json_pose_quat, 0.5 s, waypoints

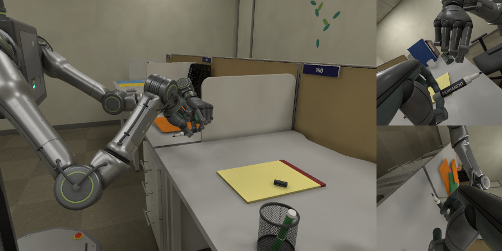R 638 -260 148, 61 1 -79, 1 100 2, 21, tips 20 29 128, 20 83 130, 8 52 88, -12 48 79, -26 46 71. L 714 -183 117, 0 -42 -91, -8 90 -42, 3, tips 21 -39 128, 22 -66 130, 8 -53 75, -12 -51 67, -26 -49 61. Camera 347 -1085 437, 32 90 -29, 94 -34 -1
{"right": {"position": [0.638, -0.260, 0.148], "rotation": [0.322, 0.009, 0.947, 0.006], "gripper": 0.021, "thumb": [0.020, 0.029, 0.128], "index": [0.020, 0.083, 0.130], "middle": [0.008, 0.052, 0.088], "ring": [-0.012, 0.048, 0.079], "little": [-0.026, 0.046, 0.071]}, "left": {"position": [0.714, -0.183, 0.117], "rotation": [0.008, 0.041, -0.976, 0.214], "gripper": 0.003, "thumb": [0.021, -0.039, 0.128], "index": [0.022, -0.066, 0.130], "middle": [0.008, -0.053, 0.075], "ring": [-0.012, -0.051, 0.067], "little": [-0.026, -0.049, 0.061]}}

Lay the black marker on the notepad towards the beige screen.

{"right": {"position": [0.634, -0.178, 0.146], "rotation": [0.328, -0.026, 0.944, 0.015], "index": [0.020, 0.082, 0.129], "little": [-0.025, 0.046, 0.071]}, "left": {"position": [0.714, -0.182, 0.117], "gripper": 0.000, "thumb": [0.023, -0.051, 0.122], "index": [0.024, -0.055, 0.123], "ring": [-0.012, -0.051, 0.066], "little": [-0.025, -0.049, 0.061]}}
